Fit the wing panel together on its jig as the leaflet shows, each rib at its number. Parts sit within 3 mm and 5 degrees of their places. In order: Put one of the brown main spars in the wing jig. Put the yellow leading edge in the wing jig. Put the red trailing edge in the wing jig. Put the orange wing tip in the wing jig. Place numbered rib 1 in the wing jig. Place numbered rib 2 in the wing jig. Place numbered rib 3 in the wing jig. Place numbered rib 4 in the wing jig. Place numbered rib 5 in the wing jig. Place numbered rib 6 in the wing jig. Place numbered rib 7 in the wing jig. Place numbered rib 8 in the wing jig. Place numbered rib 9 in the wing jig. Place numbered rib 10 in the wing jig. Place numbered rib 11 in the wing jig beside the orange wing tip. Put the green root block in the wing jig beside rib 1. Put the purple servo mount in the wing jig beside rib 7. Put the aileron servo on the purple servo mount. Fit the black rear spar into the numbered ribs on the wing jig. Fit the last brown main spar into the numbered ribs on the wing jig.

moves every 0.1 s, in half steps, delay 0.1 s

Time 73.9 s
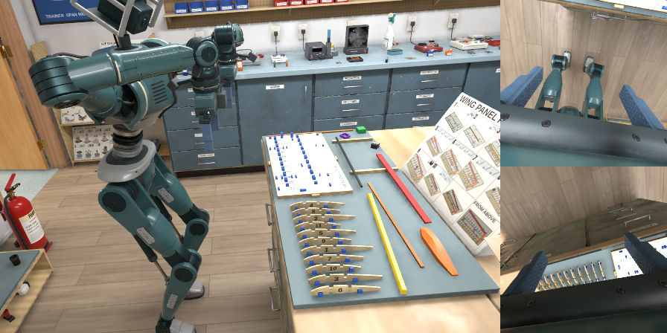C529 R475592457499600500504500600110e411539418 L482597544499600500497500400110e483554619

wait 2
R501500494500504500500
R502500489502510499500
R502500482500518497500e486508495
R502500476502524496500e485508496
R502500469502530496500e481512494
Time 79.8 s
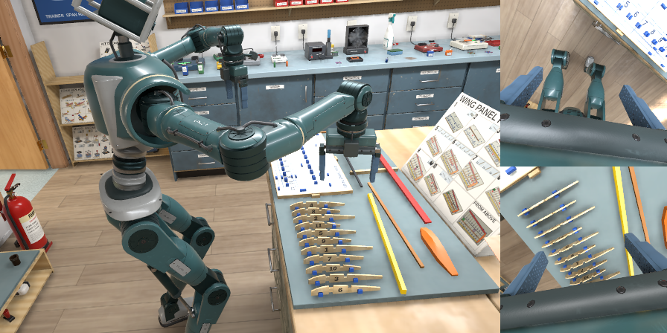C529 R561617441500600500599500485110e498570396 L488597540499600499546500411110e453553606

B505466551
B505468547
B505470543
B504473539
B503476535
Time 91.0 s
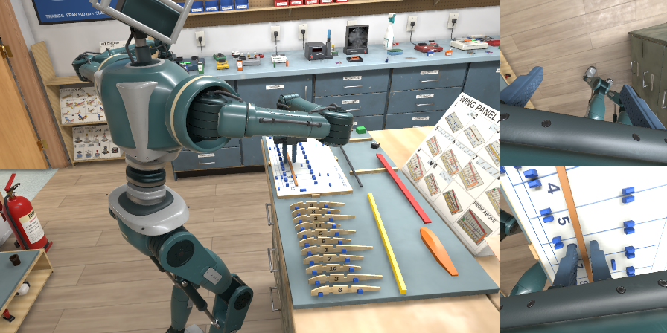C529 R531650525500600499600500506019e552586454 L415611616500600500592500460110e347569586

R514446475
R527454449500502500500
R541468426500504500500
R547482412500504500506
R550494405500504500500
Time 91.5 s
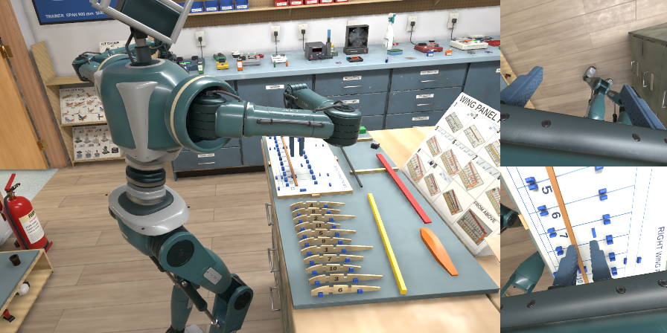C529 R537638514500600500600500504020e554580443 L415611616500600500592500460110e347569586

R552500401500504500500
R554500400499504498500
R555500399497504500500
R554500400498504501500
R554502400500504500500
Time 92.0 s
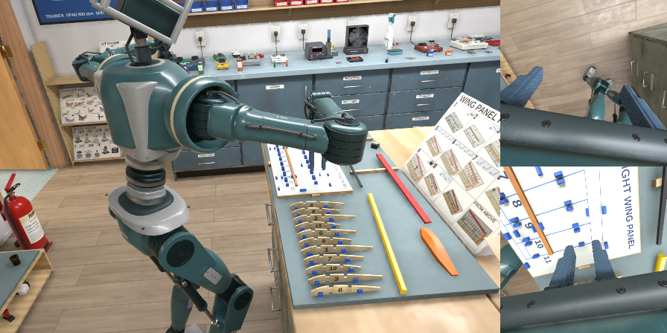C529 R551638488500600499600500500025e549577416 L415611616500600500592500460110e347569586

R554500400500504500500
R554500400499504498500
R554500397497504500500
R554500400498506501500
R554500400
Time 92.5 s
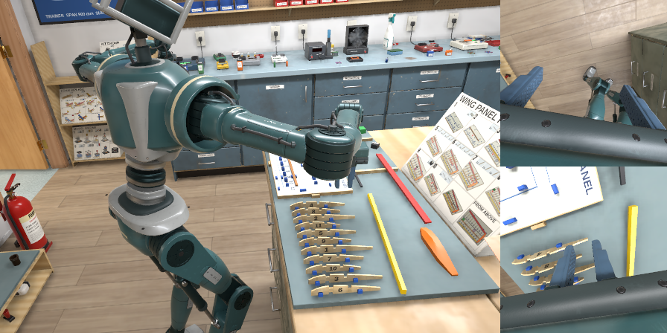C529 R565638461500600499600500496025e537572395 L415611616500600500592500460110e347569586

R554502400500504500500
R551504404499504498500e464490464
R546508410499504498500e473496473
R541518424500504500500e482498481
R535528435e490500490
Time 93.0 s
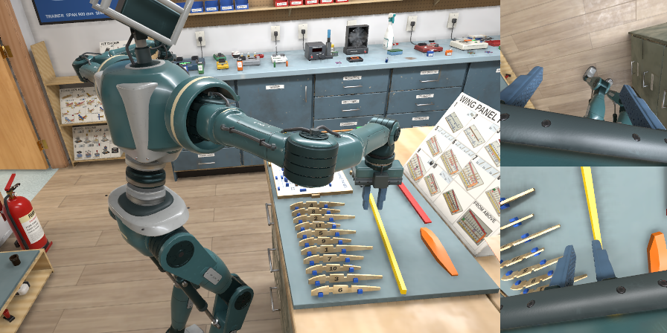C529 R577640436500600499600500493025e527569385 L415611616500600500592500460110e347570586

R521534460
R510532483
R503520498
R500508500
hold
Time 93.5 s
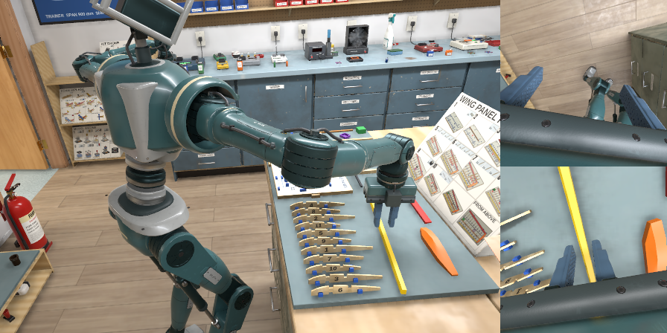C529 R581646429499600499600501492025e526569384 L415611616500600500592500460110e347570586

hold
R500512503500502500500
R500526503499502498500
R498530501
R498524501
R500514500
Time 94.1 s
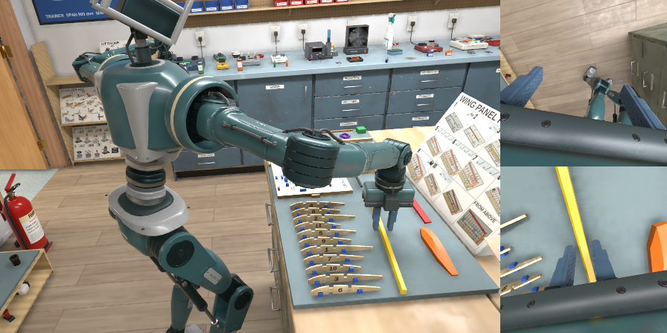C529 R581651429500600499600500491025e527570385 L415611616500600500592500460110e347570586

hold
hold
R500500500502500499475
hold
hold
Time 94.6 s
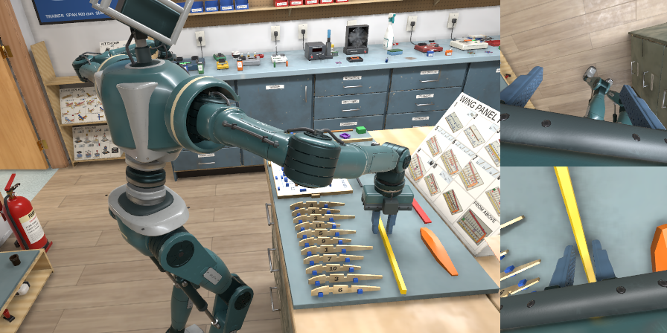C529 R581652430500600499600500491025e527570385 L415611616500600500592500460110e347570586

hold
hold
hold
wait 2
R500476500
R498452504
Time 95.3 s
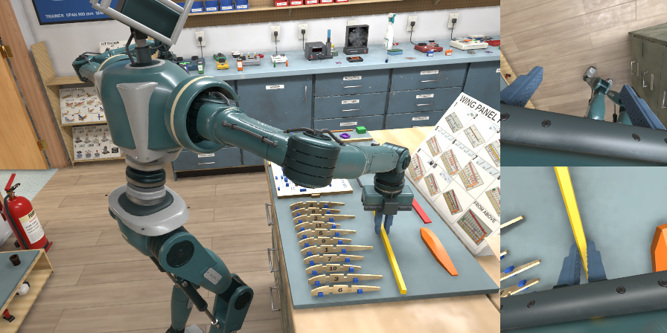C529 R581652429500600499600500491011e527570385 L415611616500600500592500460110e347570586

R487440519
R475444540
R461458562498498501500
R452474581500496503500
R445488591501496502500
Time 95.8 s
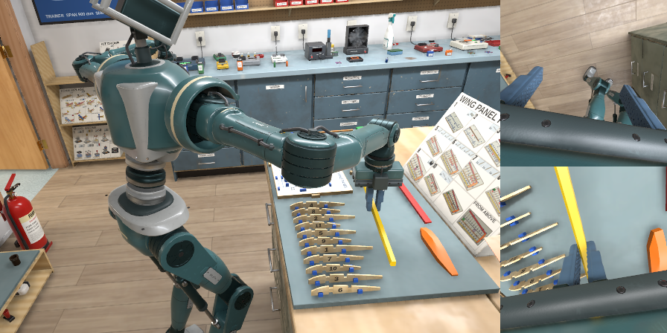C529 R575639439501600499600499492011e526569384 L415611616500600500592500460110e347570586

R443496598500496500500
R441500599500496500500
R439502600501496502500
R439502600501496502500
R439502600500496500500e553512570
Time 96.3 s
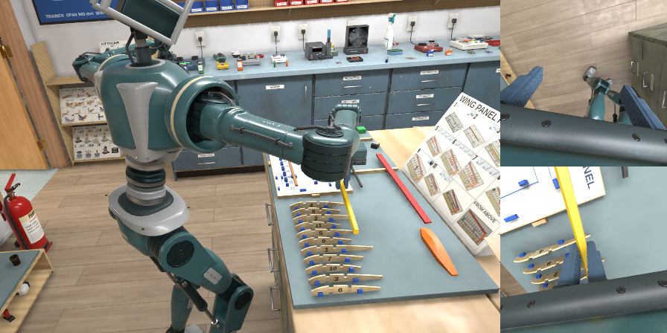C529 R560638465500600499600500495011e535572393 L415611616500600500592500460110e347570586

R439500600500496500500
R441498599500496500500
R439500600501496502500
R439500600501496502500
R441502599500496500500
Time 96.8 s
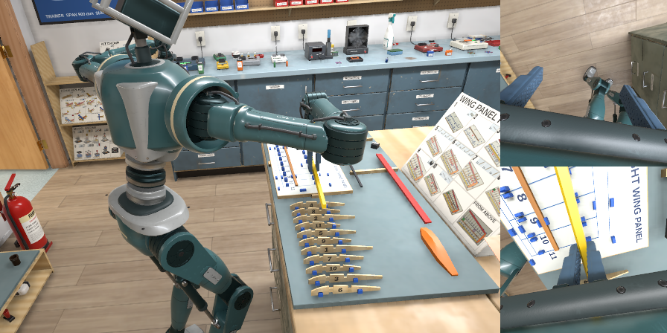C529 R545638491500600499600500499011e548576414 L415611616500600500592500460110e347569586

R441500599502496499500
R441500599503496500500e515508613
R439500600501496502500
R441502597500496500500
R445506591500496500500
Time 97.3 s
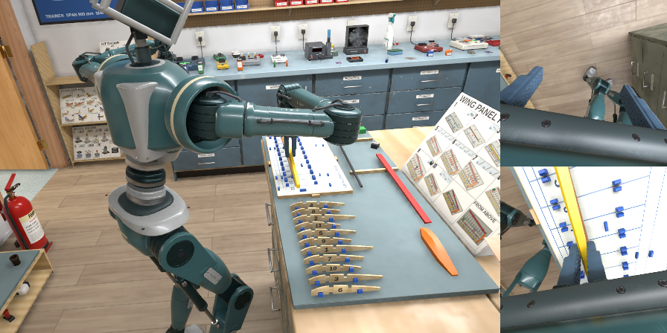C529 R529638517500600499600500503011e554580444 L415611616500600500592501460110e347569586

R451514579
R459522566503496500500
R474528543
R488530521
R496520505500500500500
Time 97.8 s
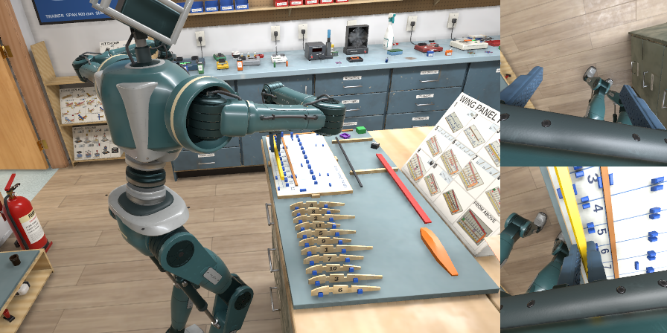C529 R519643534501600500600499505011e550584466 L415611616500600500592500460110e347569586

hold
hold
R499502498
R498502497500500503500
R498504497
R499506498
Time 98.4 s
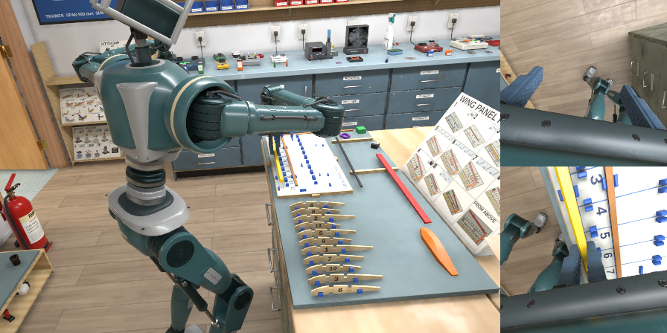C529 R518645534500600499600500505011e550585466 L415611616500600500592500460110e347569586

R500510500
R500512500
R500512500
R500512500
R500512500
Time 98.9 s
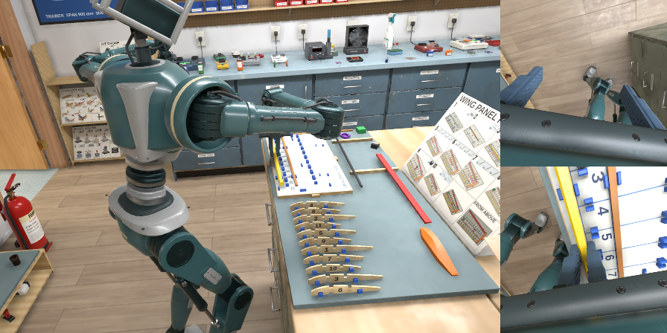C529 R518648534500600500600500505011e550586466 L415611616500600500592500460110e347569586

R500512500
hold
hold
hold
R500502500502500499512
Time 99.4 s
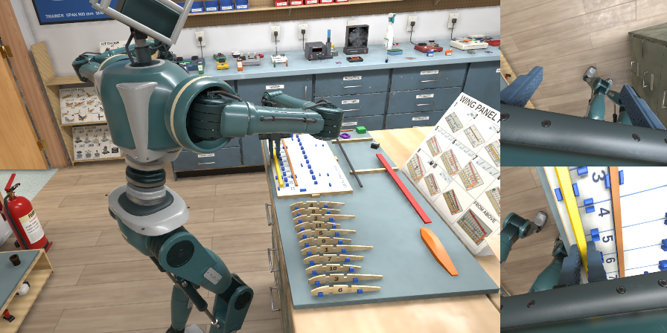C529 R518649534500600498600500506011e549587467 L415611616500600500592500460110e347569586

hold
R500502500503500500500
hold
hold
hold
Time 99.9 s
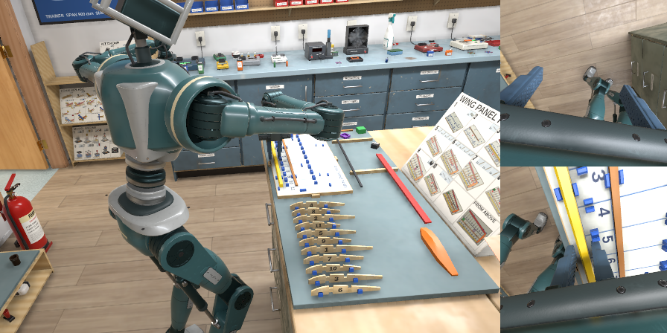C529 R518650534500600500600500505023e549587466 L415611616500600500592500460110e347569586

R502476499
R506454495
R528448485
R552456470
R572470456
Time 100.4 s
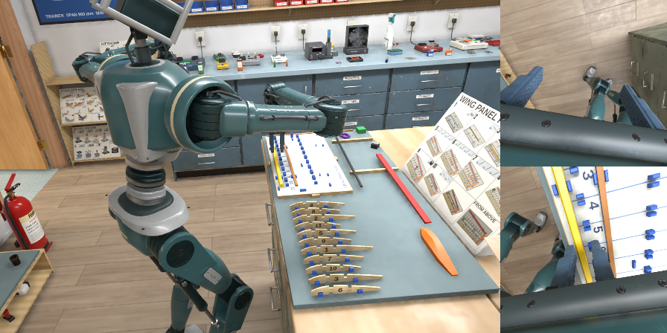C529 R522641532500600500600500505023e551584464 L415611616500600500592500460110e347569586

R584482449502500499510
R595494444
R598498441
R598500441501500502500
R598500441e499486430
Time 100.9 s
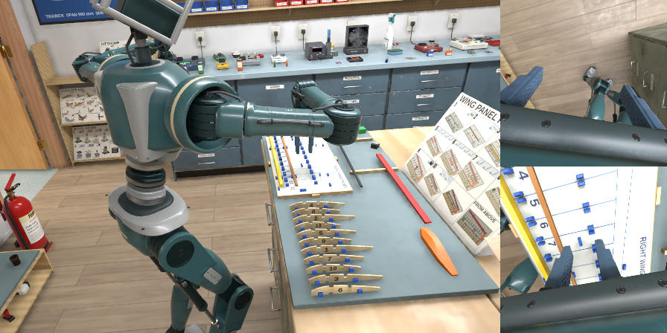C529 R545638518500600500600500505033e554580445 L415611616500600500592500460110e347569586

R599502439
R597500440502500499500
R597500443
R598500441502500499500
R597502440
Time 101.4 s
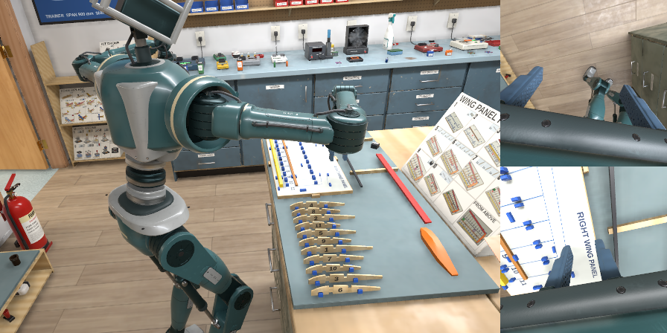C529 R571638502499600502600501506033e553578429 L415611616500600500592500460110e347569586

R597500440
R597500443502500499500
R597502443
R592506443
R587510447502500499500
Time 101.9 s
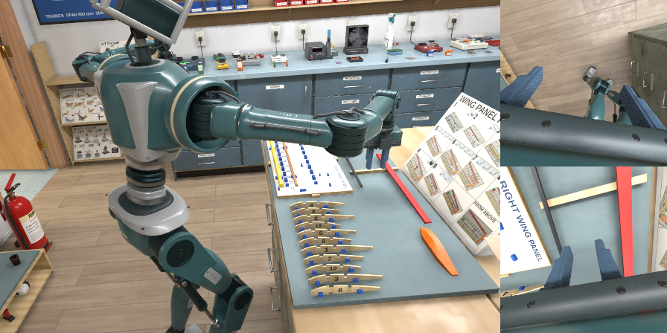C529 R596638486499600503600501506033e552578425 L415611616500600500592500460110e347569586

R576520455
R563530464
R538534480
R517534493
R503522498500500500500
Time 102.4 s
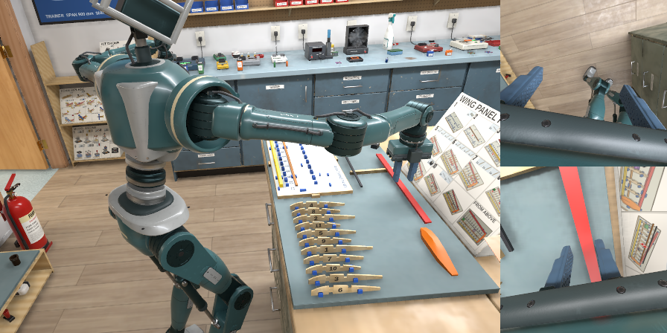C529 R612645477499600503600500506033e553580430 L415611616500600500592500460110e347569586

hold
hold
hold
R502508503
R504516505499500498500
R504522505
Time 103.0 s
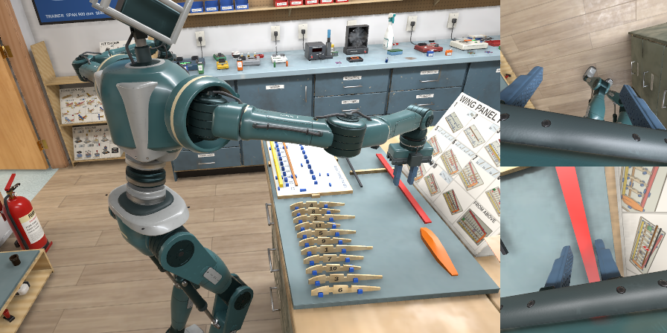C529 R612647477499600504600500506033e553581431 L415611616500600500592500460110e347569586

R501518502
R500510500
hold
hold
R500500500500500500467
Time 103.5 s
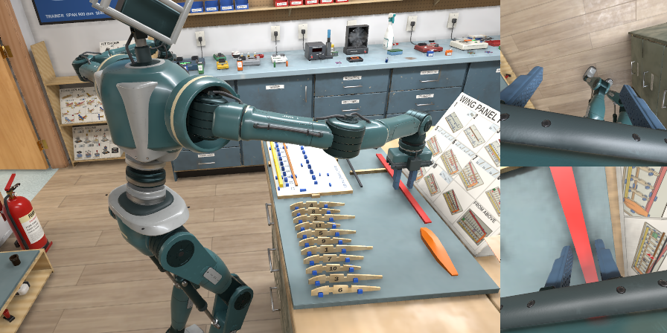C529 R613651477500600503600500506033e553583433 L415611616500600500592500460110e347569586

hold
hold
hold
hold
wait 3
R500480500
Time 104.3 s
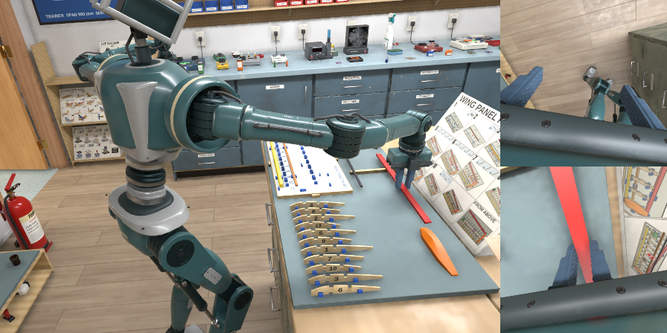C529 R613651477500600503600500506019e553583433 L415611616500600500592500460110e347569586

R497458502
R488444511
R475444523
R458454540498502501500e501474492
R444468553498506501500e500478493
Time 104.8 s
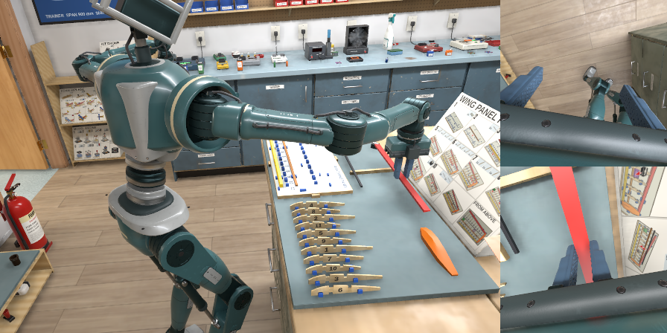C529 R610641480500600503600500506019e553579430 L415611616500600500592500460110e347569586

R431482562497506500500e500492500
R428492567497506500500
R424500569498506501500
R423502571498506501500
R422500573498506501500
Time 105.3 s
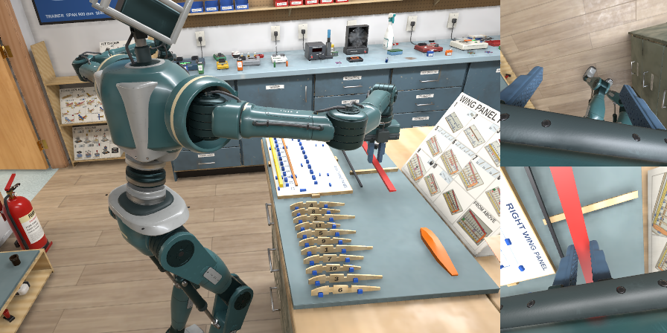C529 R593636496501600501600499500019e553577431 L415611616500600500592500460110e347569586

R422500573498506501500
R423502571498506501500
R424502569498506501500
R429506566498506501500
R434514560498506501500
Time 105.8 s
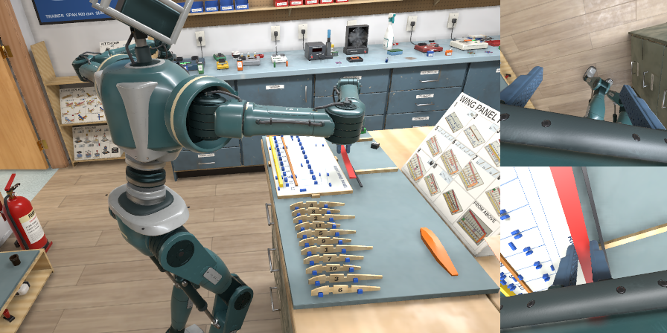C529 R573636515501600500600499495019e554578442 L415611616500600500592500460110e347569586

R443524551
R456532542500504500500
R474534526
R490530510
R498518501
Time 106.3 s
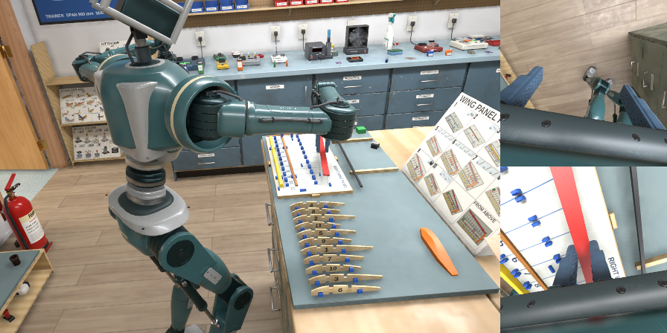C529 R560643527501600499600499491019e553582453 L415611616500600500592500460110e347569586

R500506500
hold
R500500500
hold
R500504500499500498500
R502508499
R500512500e500498500
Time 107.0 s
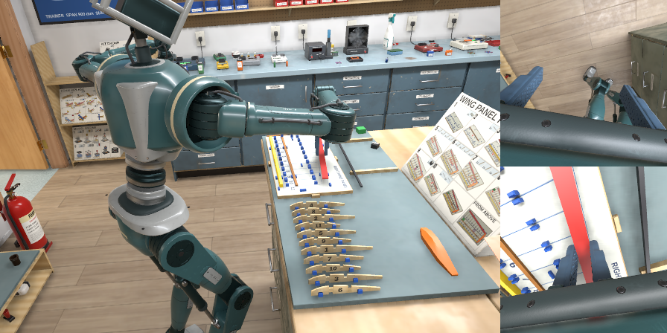C529 R560645527501600499600499491019e553583453 L415611616500600500592500460110e347569586

R500514500
R500514500
R500512500
R502512499
R502510499
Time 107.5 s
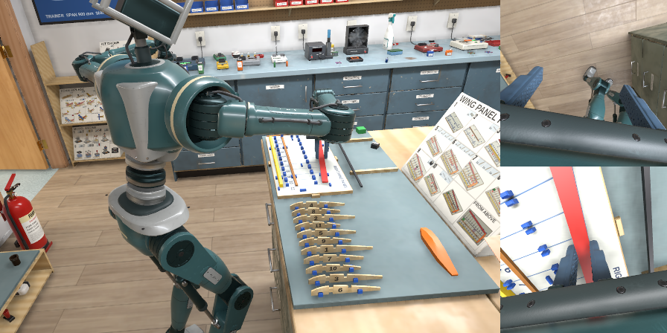C529 R560648527501600499600499491019e553583453 L415611616500600500592500460110e347569586

R500508500
hold
hold
R500502500502500499512
hold
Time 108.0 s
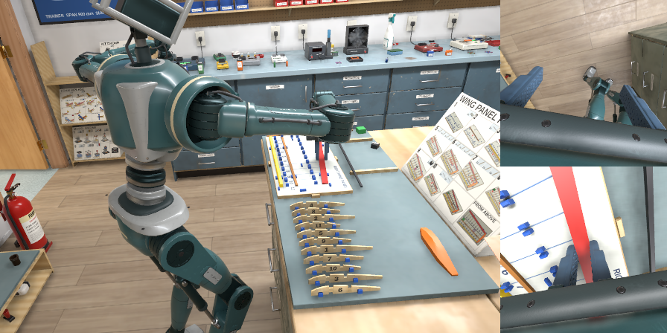C529 R560650527501600498600498491019e553584454 L415611616500600500592500460110e347569586

hold
hold
hold
hold
R499480498
R501458494
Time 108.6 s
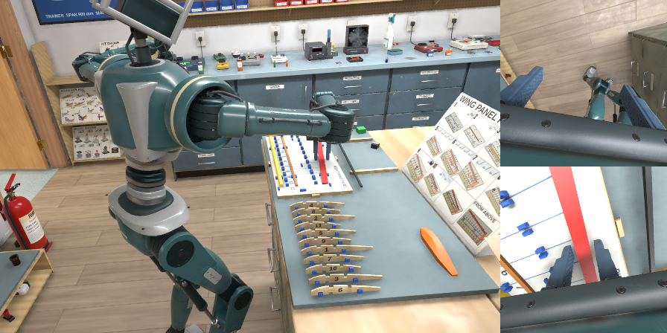C529 R560650527502600499600498491030e553584454 L415611616500600500592500460110e347569586

R511446475
R521452450501498502500
R531466426
R536482413500496500506
R540492402
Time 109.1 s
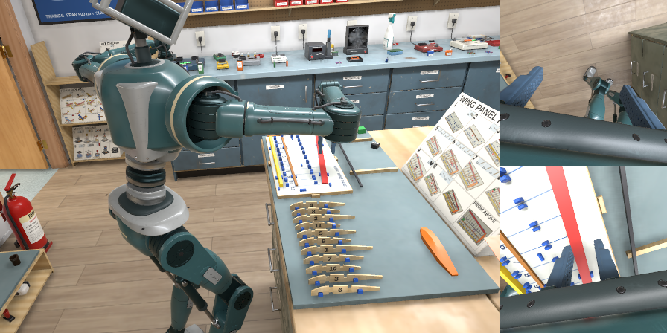C529 R563639518501600499600499491031e554579444 L415611616500600500592500460110e347569586

R542498398500496500500
R541500396
R541500396498496501500
R541500396498496501500
R541500396500496500500
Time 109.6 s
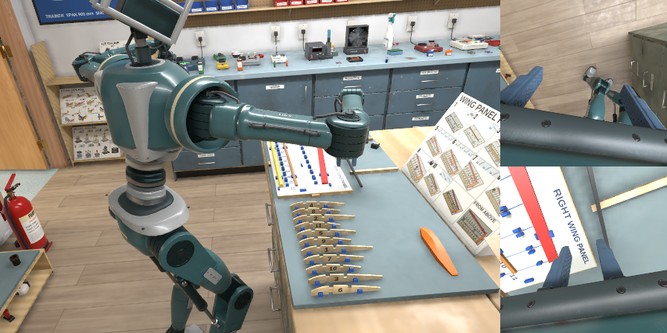C529 R574638491501600499600499495037e550577420 L415611616500600500592500460110e347569586

R541500396500496500500
R543498395
R541500396500498500500
R541500396500496500500
R541500396
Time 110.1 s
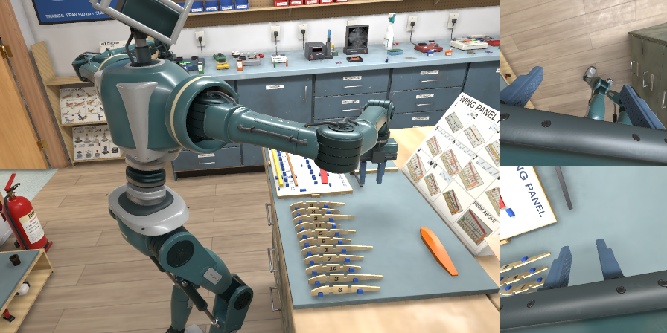C529 R584638464501600499600499498037e542574402 L415611616500600500592500460110e347569586

R541500396498496501500
R541500396498496501500
R541500396499496498500
R541500396499496498500
R540500398
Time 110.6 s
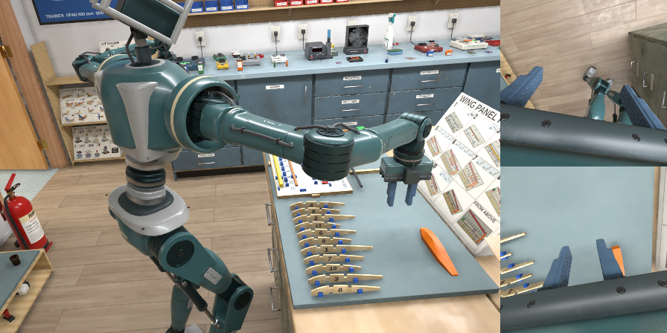C529 R595638437500600499600500502037e535572393 L415611616500600500592500460110e347569586

R540502402500498500500
R537506407500496500500
R532516418
R527524431
R518530457
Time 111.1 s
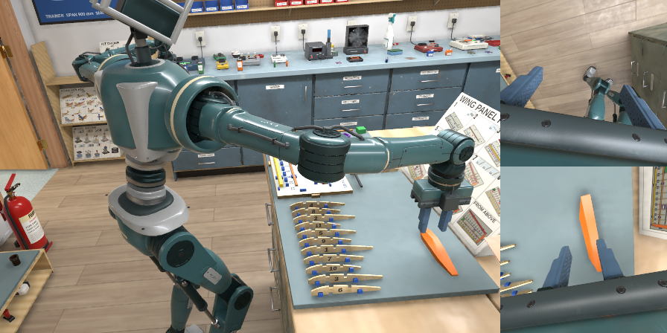C529 R605639412500600499600500504037e534572391 L415611616500600500592500460110e347569586

R509530481
R502518496
R502506499
hold
R500500500500498500500
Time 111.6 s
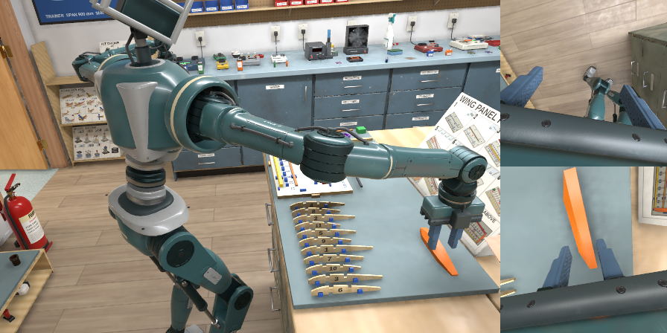C529 R607645406500600499600500505037e535573393 L415611616500600500592500460110e347569586

hold
R500500500500500500500
hold
R500508500
R500518500500502500500
R500526500
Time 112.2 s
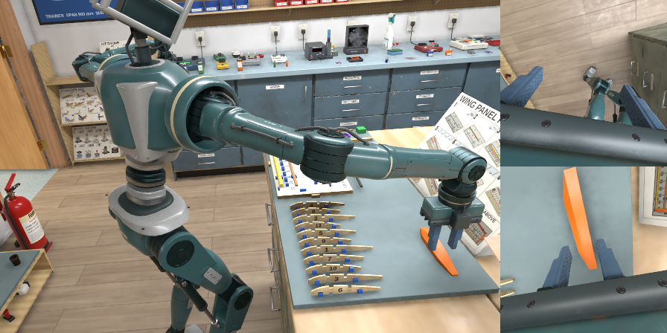C529 R607646406500600499600500505037e535573393 L415611616500600500592500460110e347569586

R500530500
R500526500
R501518502
hold
hold
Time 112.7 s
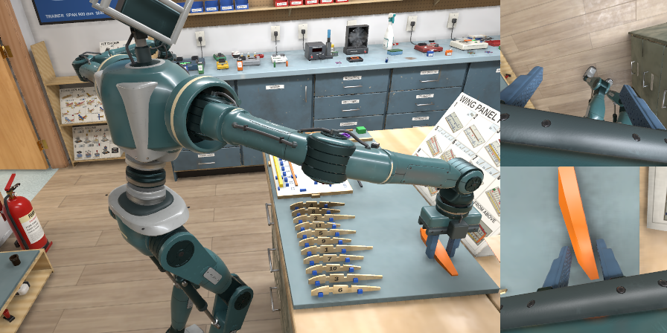C529 R607652406500600499600501504037e537575395 L415611616500600500592500460110e347569586

hold
R500500500500500500463
hold
hold
hold
hold
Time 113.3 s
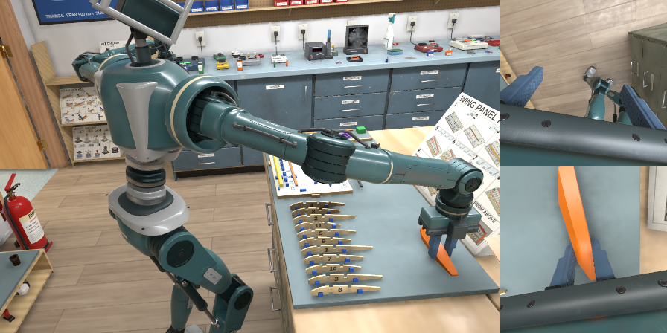C529 R607652406500600499600500504023e537575395 L415611616500600500592500460110e347569586

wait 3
R500478500
R497454502500498500500
R487438512500492500500
R475440528500484500500
R462454542500474500500
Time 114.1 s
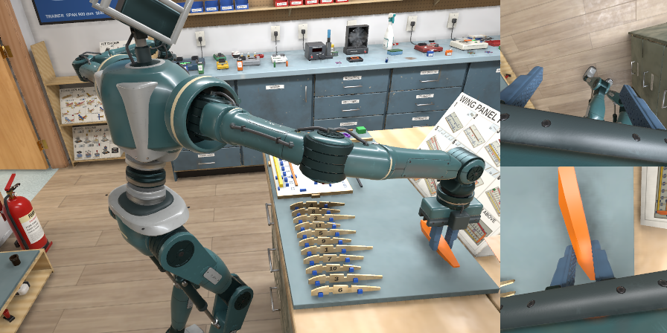C529 R606644407500600499600500507023e535572392 L415611616500600500592500460110e347569586

R453474554500468500500
R447488560501464502500
R447496563501462502500
R445500564501460502500
R444502565500460500500
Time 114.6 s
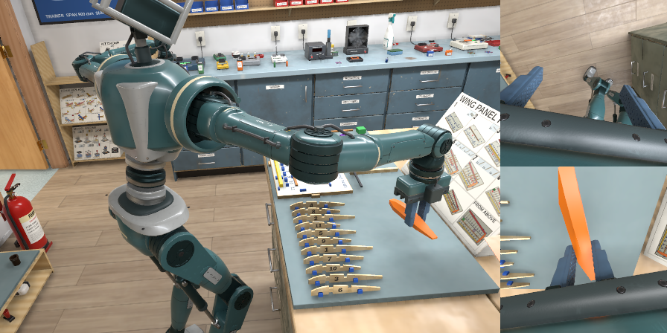C529 R594637421500600499594500535023e529569386 L415611616500600500592500460110e347569586

R445500567500462500500
R446500566500462500500
R445500564500462503500
R444502565500462503500
R444502565500460500500
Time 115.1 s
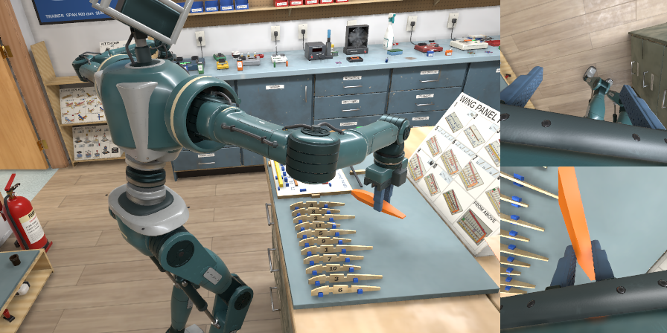C529 R580637438500600499576501565023e528568386 L415611616500600500592500460110e347569586

R445500564500460500500
R445500564501462502500
R445500564501462502500
R445500564500462500500
R444500565500462500500
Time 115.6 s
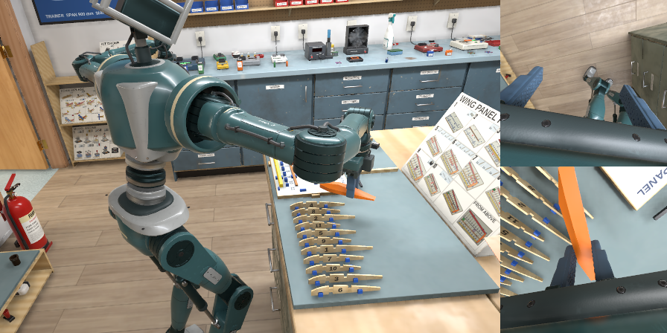C529 R565638455500600499548501587023e532570389 L415611616500600500592500460110e347569586

R444502565500462500500
R445502564500462500500
R447502563500462500500e534514544
R450506561500464500500
R454514556501468502500
